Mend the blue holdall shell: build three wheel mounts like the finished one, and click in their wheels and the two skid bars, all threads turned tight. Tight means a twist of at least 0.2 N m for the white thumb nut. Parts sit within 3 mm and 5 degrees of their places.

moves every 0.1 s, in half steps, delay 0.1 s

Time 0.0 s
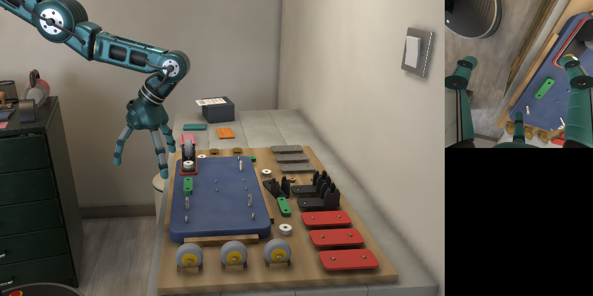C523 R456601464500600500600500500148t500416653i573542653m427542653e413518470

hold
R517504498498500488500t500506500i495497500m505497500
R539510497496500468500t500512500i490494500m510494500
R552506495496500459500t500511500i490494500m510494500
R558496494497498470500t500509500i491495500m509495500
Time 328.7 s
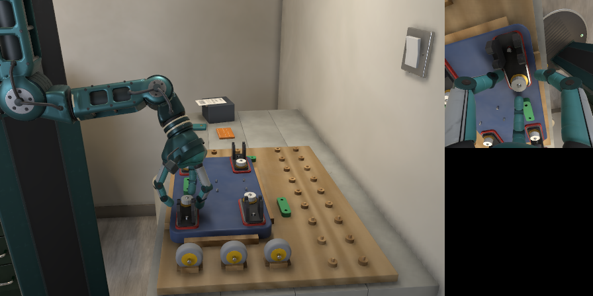C523 R480613438500600500424500565059t500462653i533519653m467519653e401552438

hold
hold
R500500500
R502502499500490500500t500506500i495497500m505497500
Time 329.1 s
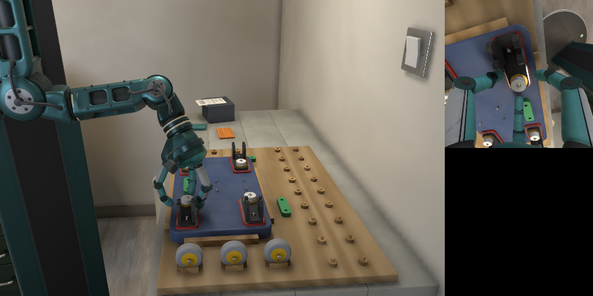C523 R479613437500600500424500565060t500462653i533519653m467519653e401552438

R502502499500474500500t500511500i490494500m510494500
R497500499500462500500t500512500i490494500m511494500
R496500500500456500500t500512500i489494500m511493500
R497498499502456499500t500512500i489494500m511494500
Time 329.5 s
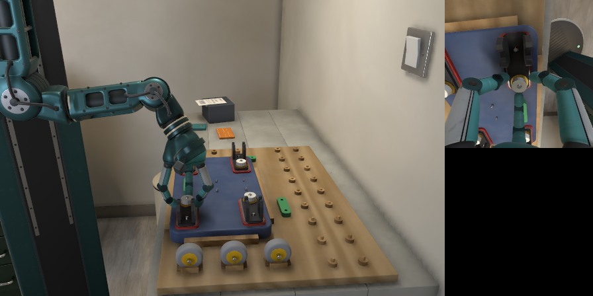C523 R479613437500600500412500548038t500473653i524514653m477514653e399552438

R497500499502458499500t500504499i495497498m505497498
R498500501499466498500t500512494i485491492m516491491
Rt500520488i477487484m524486483
Rt500525485i473484480m530483478
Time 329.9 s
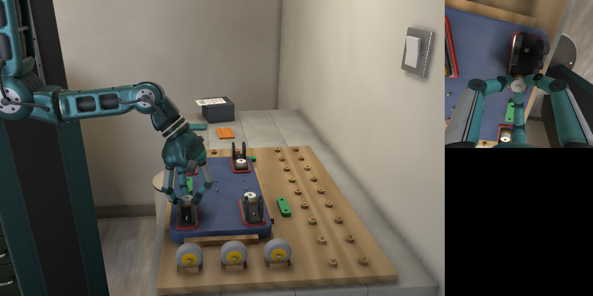C523 R479613437501600499403501523021t500480652i516509651m484509651e396552438

Rt500526485i471483479m531482477
Rt500526485i471483478m531482476
hold
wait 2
R497498499500510500500
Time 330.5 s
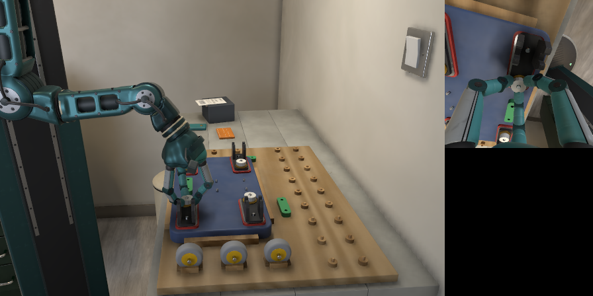C523 R479613437501600500403501523019t500481651i515509650m485509651e396552438

R497498499501530502500
R498498501501550502500
R498498501500562500500
R498498501500564500500
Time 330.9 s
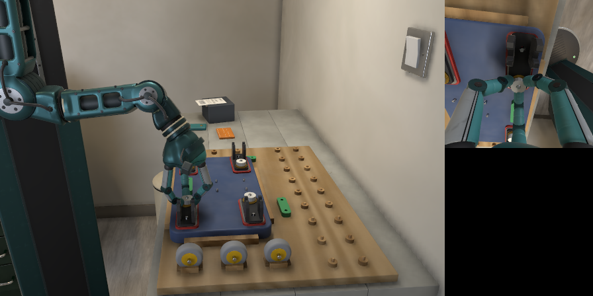C523 R479613437500600500409500541019t500481651i514508650m484509651e397552438

R498498501498560501500
R499498503498544501500
hold
R500496500500506500500
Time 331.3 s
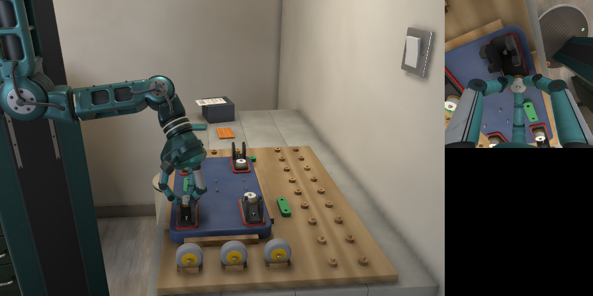C523 R479613437500600500431500573019t500481651i514508650m484509651e402552438

hold
hold
Rt500513494i485491491m518489490
R503496501t500499500i499500500m501500500
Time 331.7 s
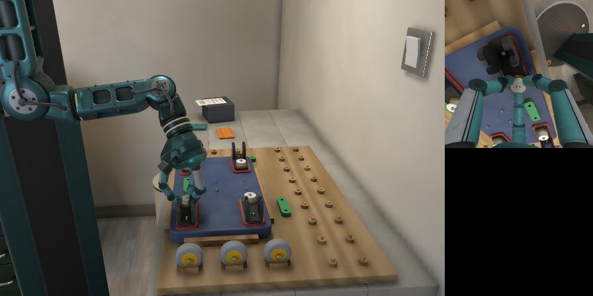C523 R479613437500600500433500574019t500481651i514508650m484509651e402552438

R503496501500498500500i501500500m499500500
R500498500500492500500t500499500i501500500m499501500
R500498500500476500500t500499499i500500499m499501499
R500500500500458500500t500498499i501501499m498501499
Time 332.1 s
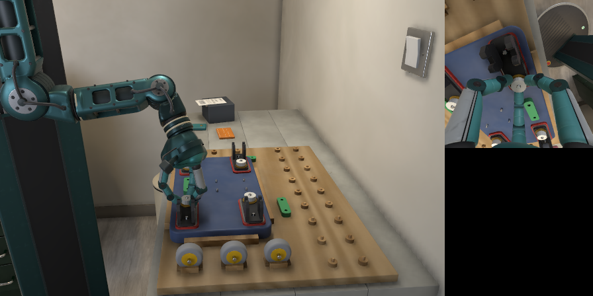C523 R479613437500600500430500571024t500479652i517510651m482510652e402552438

R500500500500444500500t500497499i502501499m497502499
R500500500500438500500t500498500i502501499m498501500
R500498500499444498500i502501500m498501501
R499500498499454498500t500498501i503501501m498501501
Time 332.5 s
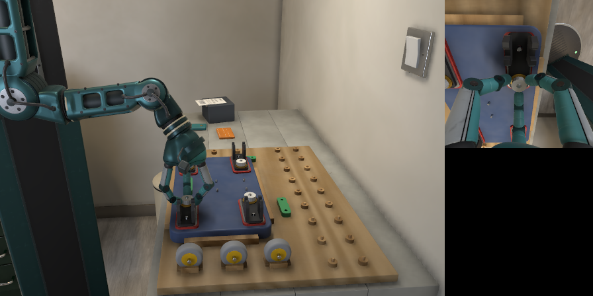C523 R479613437500600500408500538030t500476651i519511650m480512651e398552438

R499500498500474500500
R502500499502490499500t500498501i503502502m498501500
Rt500498501
R500500500500500500500
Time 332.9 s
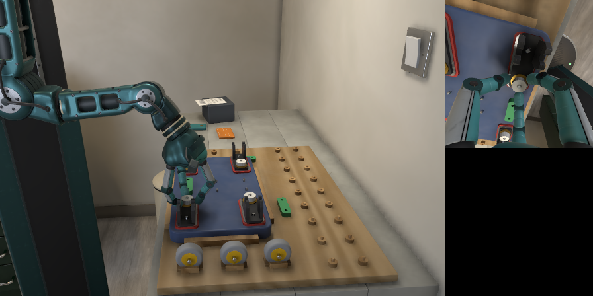C523 R479613437501600500403500522034t500474652i522512651m478513652e396552438

Rt500502501i499500501m501499501
Rt500508500i494497500m507496500
Rt500503499i497498499m503499499
Rt500512495i484491493m515491493
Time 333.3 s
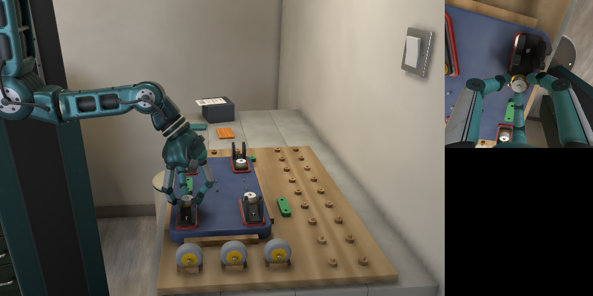C523 R479613437500600500403500523028t500478653i520511652m480511652e396552438

Rt500504500i497498500m503498500
R500500500t500499502i503502502m497502502
Rt500507497i489493494m511494495
Rt500518489i475485483m525486483
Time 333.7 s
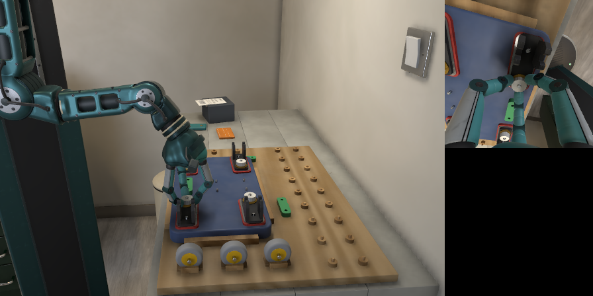C523 R479612437501600500403501523025t500480652i518511652m482510652e396552438

R500502500500504500500t500526483i467481474m532481475
R500500500500520500500t500524485i469482476m531482477
R498500501500540500500
R499500503500556500500
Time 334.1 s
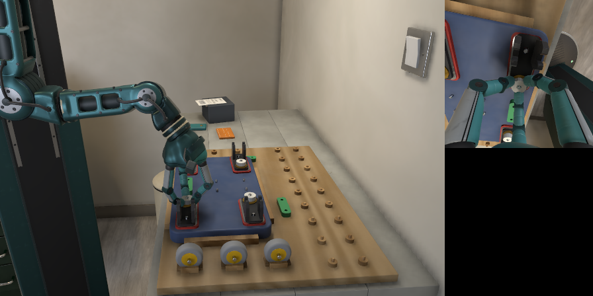C523 R479613437500600500405500532019t500483650i515509650m484509651e396552438

R499500503500564500500
R499500503500562500500
R501500502500552500500
R501500502498532501500
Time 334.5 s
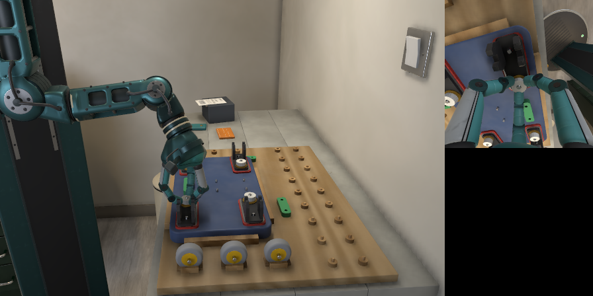C523 R479613437501600500427500568019t500483650i515509650m484509651e400552438

hold
hold
hold
hold
